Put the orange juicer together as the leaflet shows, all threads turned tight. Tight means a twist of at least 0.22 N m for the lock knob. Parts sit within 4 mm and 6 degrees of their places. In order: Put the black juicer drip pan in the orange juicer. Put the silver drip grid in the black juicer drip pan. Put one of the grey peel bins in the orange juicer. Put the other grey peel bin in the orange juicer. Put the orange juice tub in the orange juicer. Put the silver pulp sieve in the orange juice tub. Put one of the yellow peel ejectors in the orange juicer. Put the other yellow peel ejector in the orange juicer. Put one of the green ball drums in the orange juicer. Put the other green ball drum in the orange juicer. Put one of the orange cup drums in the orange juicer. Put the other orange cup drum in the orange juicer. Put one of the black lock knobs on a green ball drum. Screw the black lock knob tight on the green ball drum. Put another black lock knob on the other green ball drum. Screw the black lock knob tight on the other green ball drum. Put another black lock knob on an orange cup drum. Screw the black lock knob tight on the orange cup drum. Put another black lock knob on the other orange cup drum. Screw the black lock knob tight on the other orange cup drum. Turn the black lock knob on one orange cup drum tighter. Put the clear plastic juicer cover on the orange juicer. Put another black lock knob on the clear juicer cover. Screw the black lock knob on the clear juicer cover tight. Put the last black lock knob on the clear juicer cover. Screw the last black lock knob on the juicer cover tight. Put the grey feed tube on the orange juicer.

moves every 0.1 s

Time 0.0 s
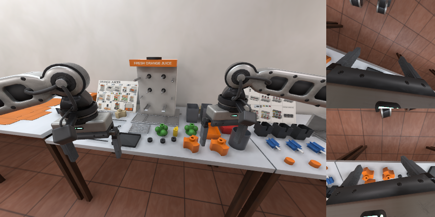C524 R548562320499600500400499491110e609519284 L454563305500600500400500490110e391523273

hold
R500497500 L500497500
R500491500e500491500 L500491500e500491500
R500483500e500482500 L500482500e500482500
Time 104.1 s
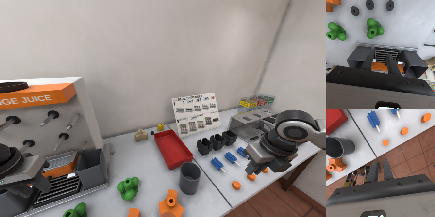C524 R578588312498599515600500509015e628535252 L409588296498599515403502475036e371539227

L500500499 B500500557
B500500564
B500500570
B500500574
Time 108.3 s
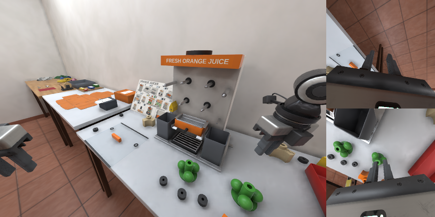C524 R578565312498599515600501510015e628532255 L409565296498599515403502475036e372540234

Re498512504 L500501500e501515508
Le501511506
hold
hold
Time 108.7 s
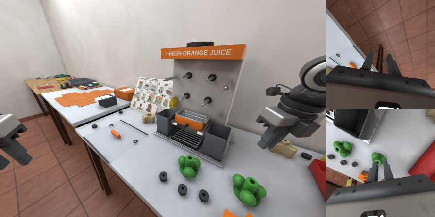C524 R578558312498599515600501510015e627529256 L409558296498599515403502475036e372538237

hold
hold
hold
R514505504502515502529
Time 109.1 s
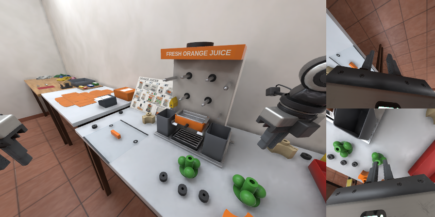C524 R578559313498599516600501507018e627529256 L409558296498599515403502475036e372538236

R528509509503529505500
R535511511504534507500
R534510511504534507500
R534510510504534507500
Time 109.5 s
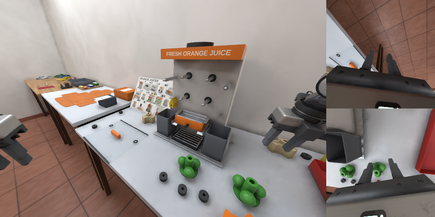C524 R593563317498598522590512458044e629533248 L409558296498599515403502475036e372538236

R534510510504534508500
R534510510504534509500
R534510510504534509500
R534510510504534509500
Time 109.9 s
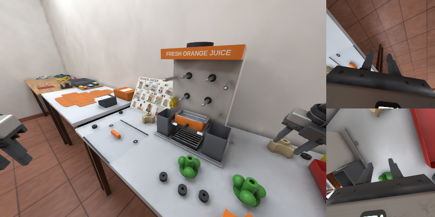C524 R608568322497596529556525421044e630536241 L409558296498599515403502475036e372538236

R533510511504533510500
R533510511504533511500e499505492
R534510510504533511500e500505493
R534509510504533511500e499504495
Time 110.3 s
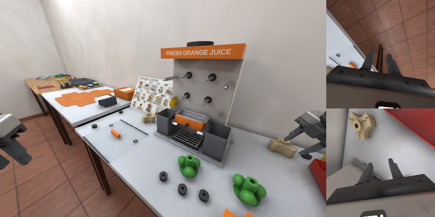C524 R622571326497594535507535407044e631537238 L409558296498599515403502475036e372538237

R533509510504532512500e500503497
R533509511504532513500
R534510510504532514500
R534510510504532514500
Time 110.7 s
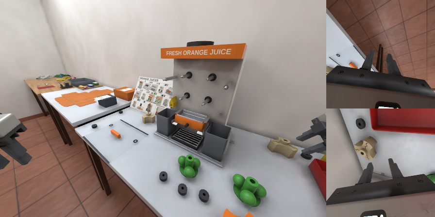C524 R637575331497591542455536418044e631538237 L409558296498599515403502475036e372538237

R533510510504531514500
R533510510504531515500
R534509510504531516500
R534509510504531516500
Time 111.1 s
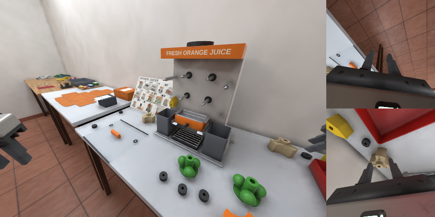C524 R652579335497588548417524450044e630537240 L409558296498599515403502475036e372538237

R533510511504530516500
R533513510504529517500
R531517509504527516500
R521521506502519511500
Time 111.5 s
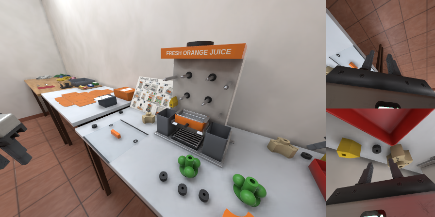C524 R665586339497584554401503490044e629536247 L409558296498599515403502475036e372538237

R511522503501510505500
R504515501
R502506500500501500500
hold
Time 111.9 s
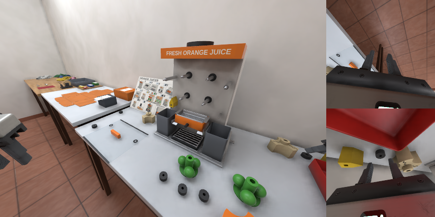C524 R667591340498584554400500495044e629536250 L409558296498599515403502475036e372538237

R499500500
hold
R500500500
R500501500
R499507502500501500500
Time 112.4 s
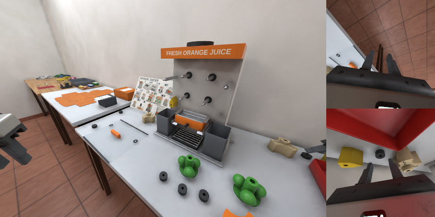C524 R667591340498584554400500495044e629536250 L409558296498599515403502475036e372538237

R498514504500502500500
R498517505500502500500
R499516504
R500514502
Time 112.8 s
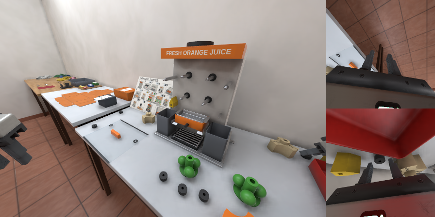C524 R666598342499584554400500498044e628537253 L409558296498599515403502475036e372538237

R500512502
R500507502
hold
hold
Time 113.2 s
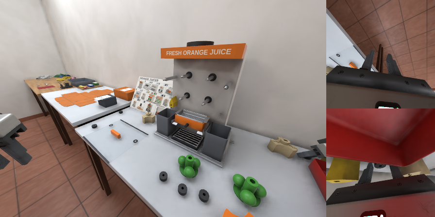C524 R666601342499584554400500498044e628538254 L409558296498599515403502475036e372538237

hold
R500500499500501500460
R500500499500501500460
R500500500500500500470
hold
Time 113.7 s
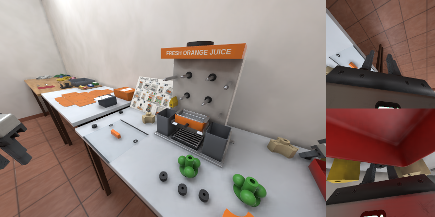C524 R666601342499584554400500499029e628538254 L409558296498599515403502475036e372538237

hold
hold
R499483500500499500500
R497467498499497499500
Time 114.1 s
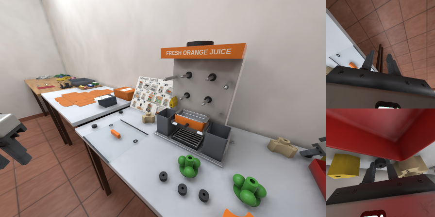C524 R666596342499584554400500497029e628537253 L409558296498599515403502475036e372538237

R491461493496490497500
R484464488492481494500
R477472483490475493500
R471481478489471493500
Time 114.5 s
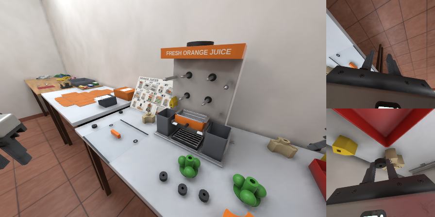C524 R658582336492590543406507468029e629535249 L409558296498599515403502475036e372538237

R465489474490469494500
R460495471490469495500
R457500467491469497500
R456504466492469499500
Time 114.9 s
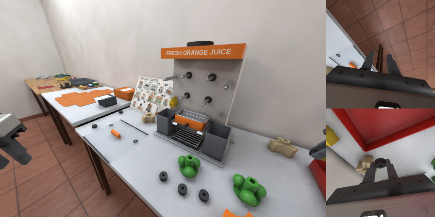C524 R641580323484596525430507429029e630536242 L409558296498599515403502475036e372538237

R455506465493470500500
R455507465493470501500
R455509465494470503500e500506484
R455510465494470505500e499506486
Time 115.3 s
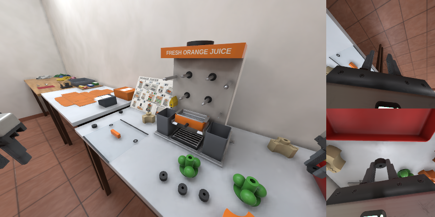C524 R623583308476597507468499405029e631537234 L409557296498599515403502475036e372538237

R455509465495469506500e499505488
R456508465496468508500
R458509466496468510500
R461509468496468511500
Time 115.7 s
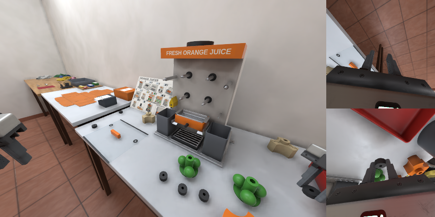C524 R607586295468594490509493401029e630539229 L409558296498599515403502475036e372538237

R465509471497470512500
R469508474499472513500
R472509477499474512500
R475511480500478511500
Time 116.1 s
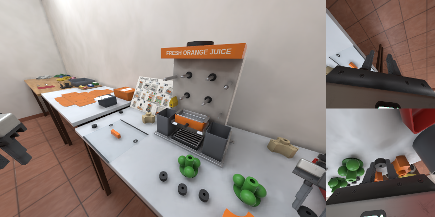C524 R592591283460587471554497416029e630538229 L409558296498599515403502475036e372538237

R481514484500486508500
R487514489500493505500
R493510494
R497504498500499501500
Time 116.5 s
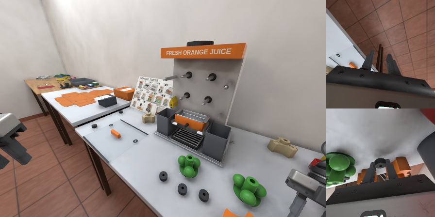C524 R587596279457584466562500422029e631538229 L409558296498599515403502475036e372538237

R499501500
hold
hold
hold
R500506501500500499500
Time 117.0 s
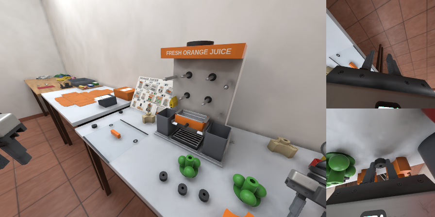C524 R587596279457584466563501422029e631538229 L409558296498599515403502475036e372538237

R500512501
R500513501
R500510500501500500500e499503500
R500505500
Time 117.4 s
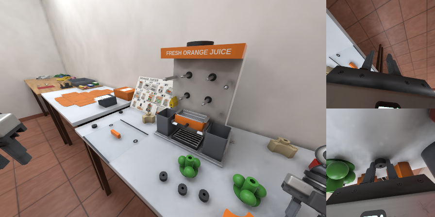C524 R587601279458584467563501422029e631539230 L409558296498599515403502475036e372538237

hold
R500501500
hold
R500501500500500500524
hold
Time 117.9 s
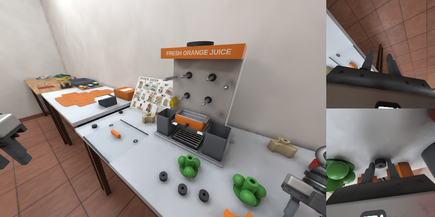C524 R587601279458584467563501422050e631539230 L409558296498599515403502475036e372538237

hold
hold
R500498500
R500488500
R501477501500501499500
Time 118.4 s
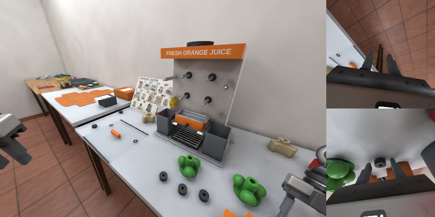C524 R587599279458584467563501422053e631539230 L409558296498599515403502475036e372538237

R506471503499506496500
R512472507498513491500
R518478511498521487500
R523485514498527485500
